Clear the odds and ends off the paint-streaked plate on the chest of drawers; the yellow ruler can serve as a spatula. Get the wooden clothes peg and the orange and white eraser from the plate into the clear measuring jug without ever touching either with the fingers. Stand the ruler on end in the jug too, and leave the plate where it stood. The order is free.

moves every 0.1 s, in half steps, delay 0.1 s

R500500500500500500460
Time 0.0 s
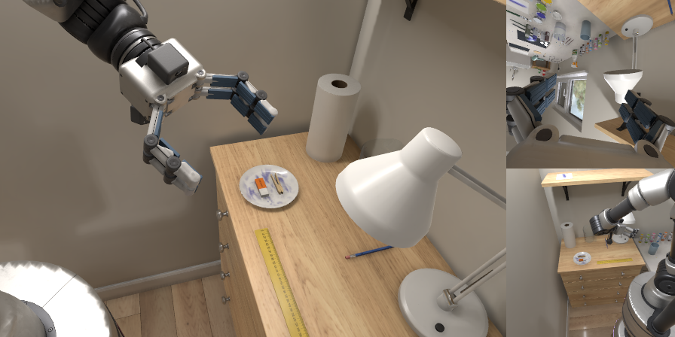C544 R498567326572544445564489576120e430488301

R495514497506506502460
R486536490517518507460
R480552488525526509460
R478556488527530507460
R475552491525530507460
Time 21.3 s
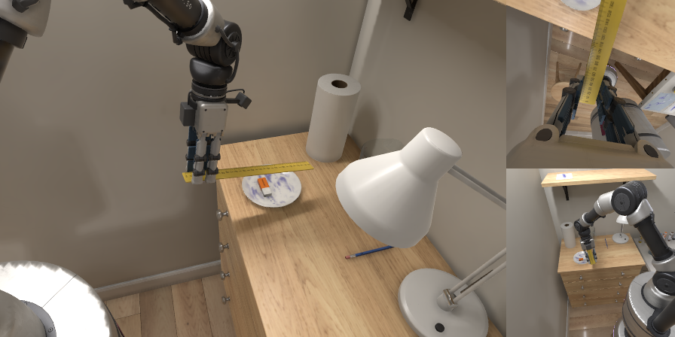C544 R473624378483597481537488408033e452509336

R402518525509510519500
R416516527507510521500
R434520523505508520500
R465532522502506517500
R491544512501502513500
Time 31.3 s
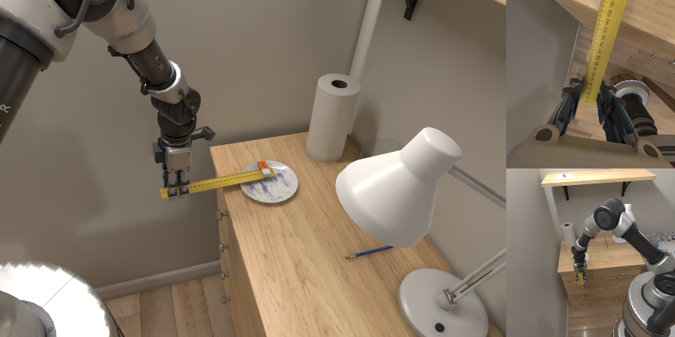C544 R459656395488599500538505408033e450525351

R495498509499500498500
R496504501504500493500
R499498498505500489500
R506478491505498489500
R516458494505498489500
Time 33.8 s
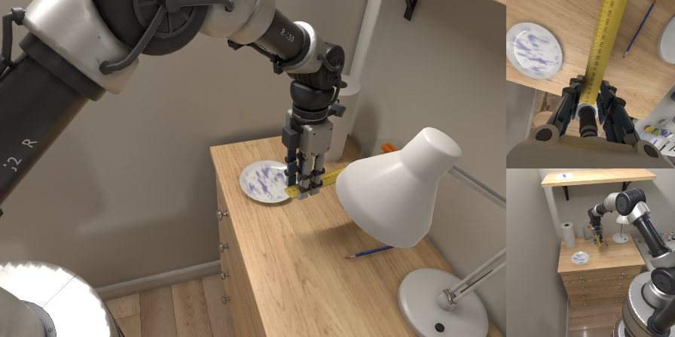C544 R533628373505599489544488411033e477523332

R503490497462496486500
R501490498464496486500
R501494498468496487500
R502492499473496491500
R500496500485498494500
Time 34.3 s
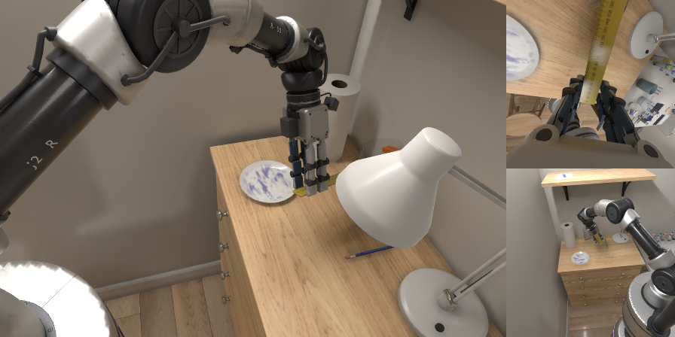C544 R535625372517590460543457421033e475533342

hold
hold
hold
hold
hold
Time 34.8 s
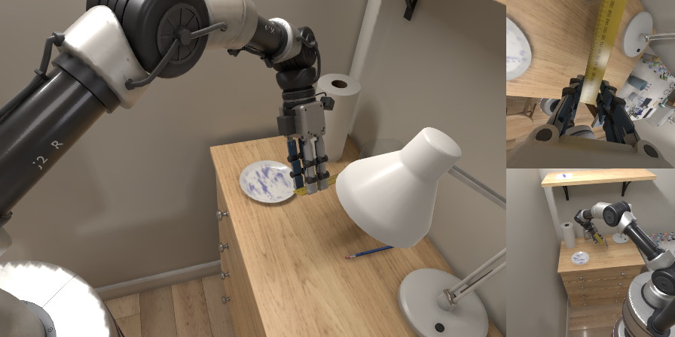C544 R535625372520587454543451424033e474536344

hold
hold
hold
hold
hold
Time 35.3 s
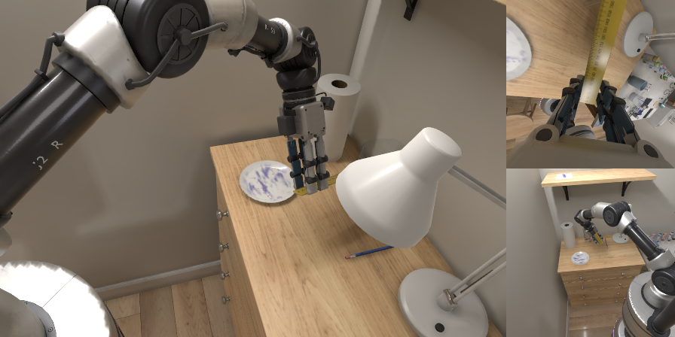C544 R535625372520587455543451424033e474536344

R496488491492494500500
R493472481483488502500
R488462474477482500500
R490454468473478501500
R489450470469476500500
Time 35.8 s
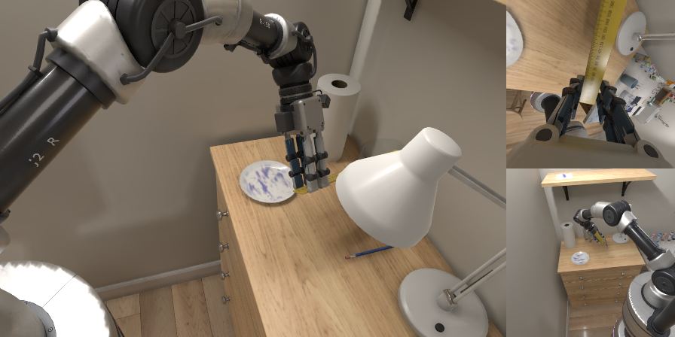C544 R533619368524581447550442435033e471532344

R492440475466476501500
R493440479466476501500
R496442482467476499500
R500446485467476499500
R507440489466474501500
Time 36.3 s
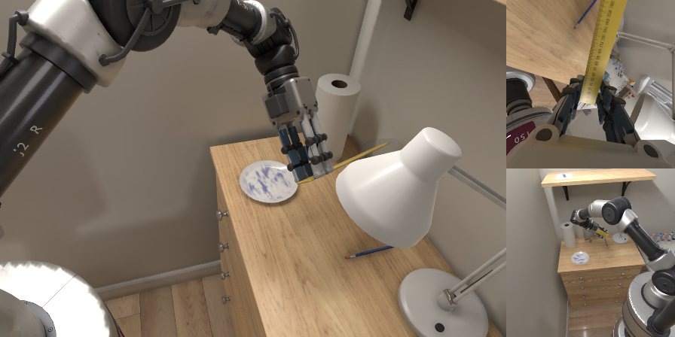C544 R532605362537564432561428466033e466528345

R507438496466476501500
R509446496469476500500
R512448503469476500500
R515448506469476500500
R520448512467474499500
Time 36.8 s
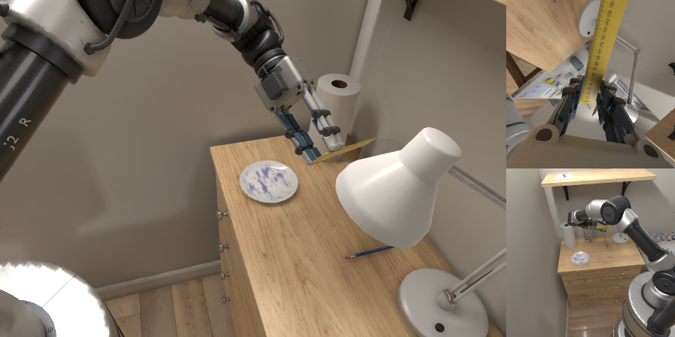C544 R534590362553544427565424502033e462526346

R522450516467474499500
R522452525467476499500
R527456524469476500500
R533460525469474500500
R537460531468474502500
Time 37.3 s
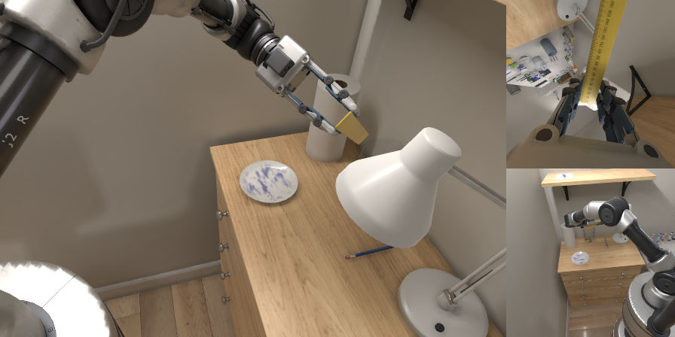C544 R540579366567525430562429534033e460526347

R535464540466476501500
R532470544467476499500
R537472545467474499500
R540476544469474500500
R539480546469474500500
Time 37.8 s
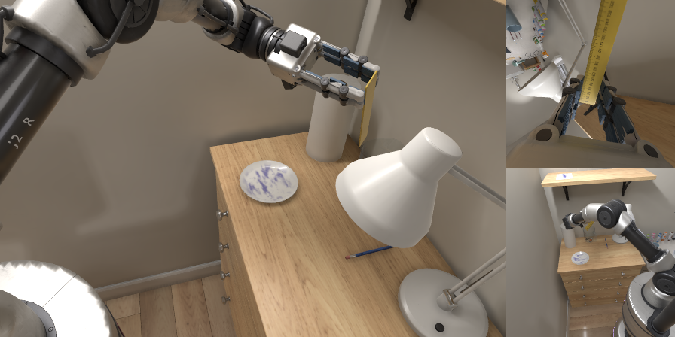C544 R550569377582505443550446568033e461530349

R538486550469474500500
R539490554469474500500
R545492556468474502500
R545496558468474502500
R542500559468474502500
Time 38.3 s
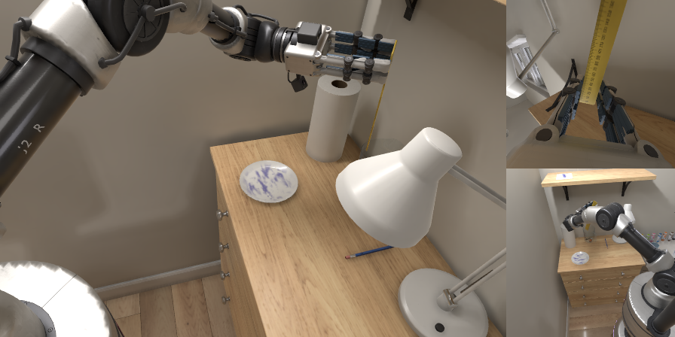C544 R559566389592493461534466588033e463534350

R536508559469474500500
R535512561469474500500
R531526554473476501500
R526542550477480502500
R510570534485486500500
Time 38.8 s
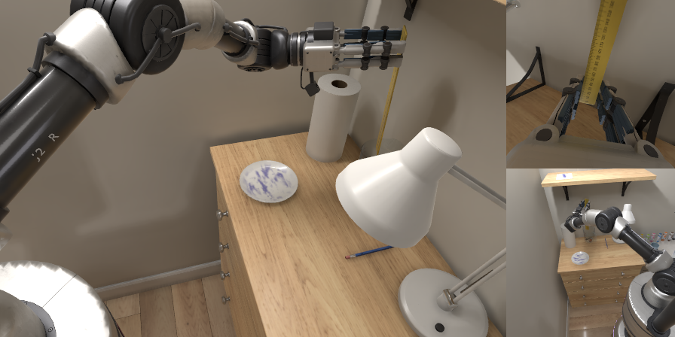C544 R568568404598486485514492599033e467540352

R500590525492492500500
R494598513
R494588507
R493572502
R494550500
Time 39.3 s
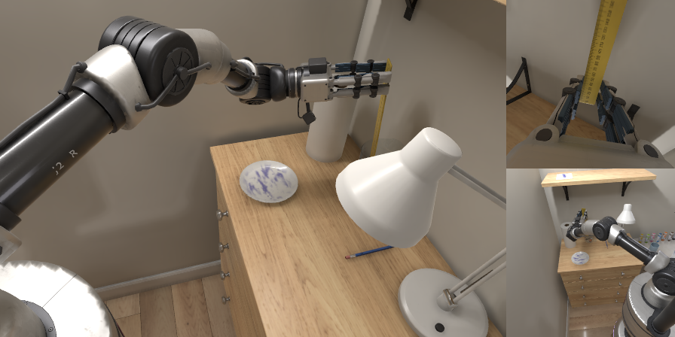C544 R569591410599485492508500600033e469557357

R496526499
hold
hold
hold
R500506500499500502500
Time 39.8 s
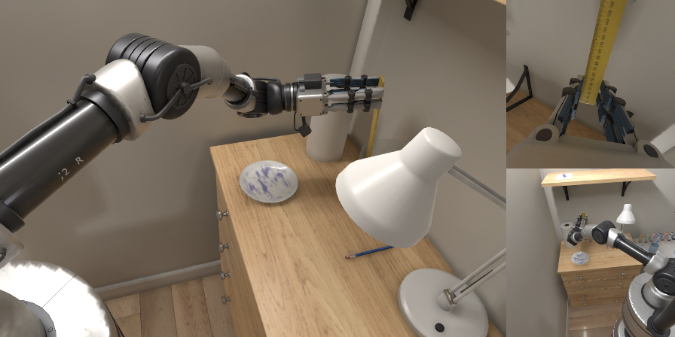C544 R568596410599485492508500600033e469560357

R502514499499500504500
R501518498
R501518498
R500516500
R500510500
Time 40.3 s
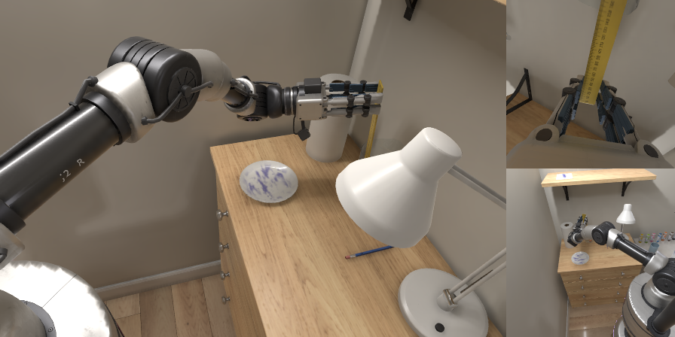C544 R568600410599487492508501600033e469562357

R500504500
hold
hold
R501500498502500501523
hold
hold
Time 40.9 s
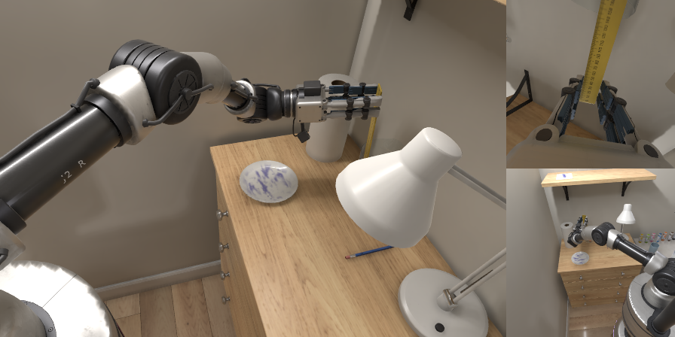C544 R568601410599487492508500600037e469562357

hold
hold
hold
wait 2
R491500502
R475502501
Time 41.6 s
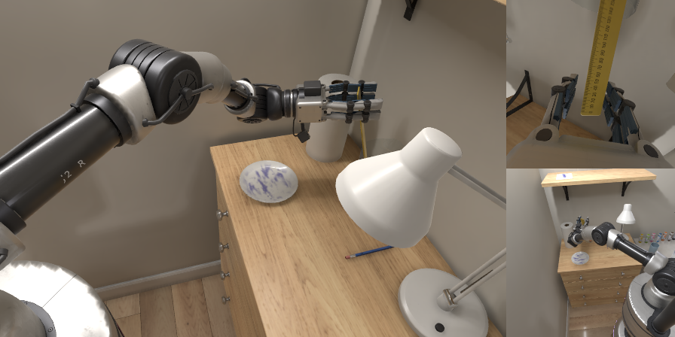C544 R568601410599487492508500600056e469562357

R451504499
R431506494
R423504485
R417500478
R422498473
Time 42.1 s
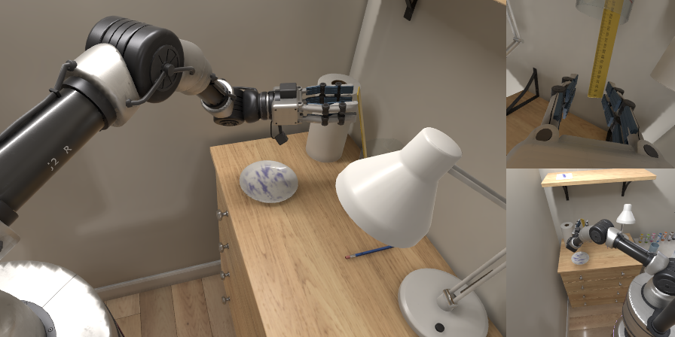C544 R553602408599487493507500600056e463555359

R435498474
R458498480
R482500491
hold
hold
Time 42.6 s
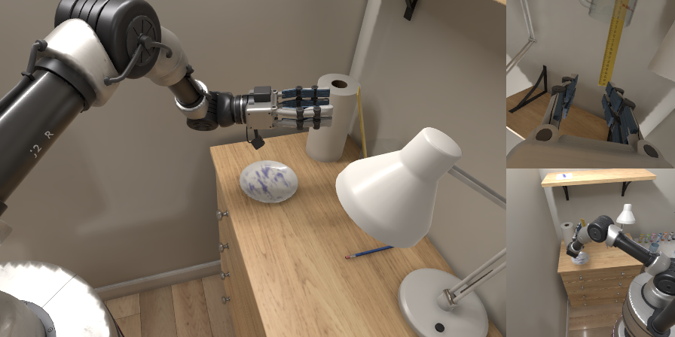C544 R541601403599487493507500600056e457546360

R500500500
hold
hold
hold
hold
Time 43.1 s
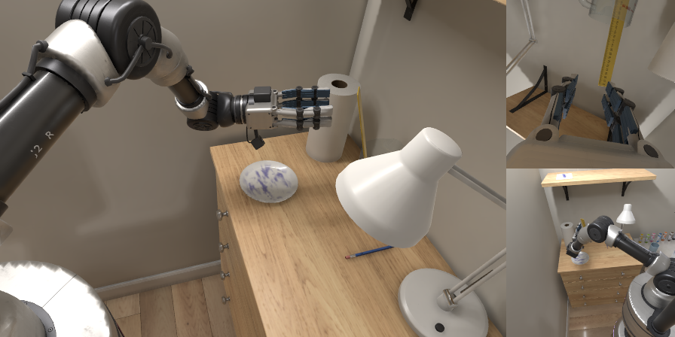C544 R541601403599487492508500600056e457546360

hold
hold
hold
hold
hold
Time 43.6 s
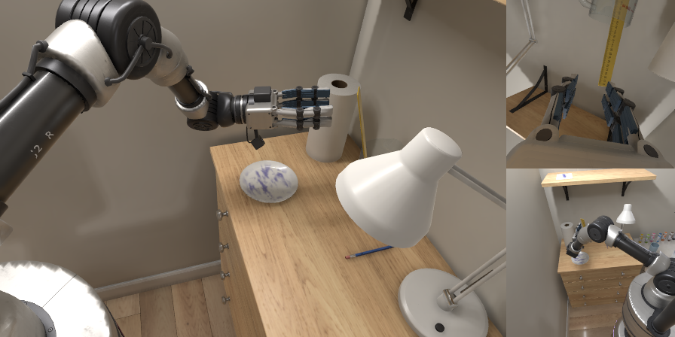C544 R541601403599487492508500600056e457546360

done
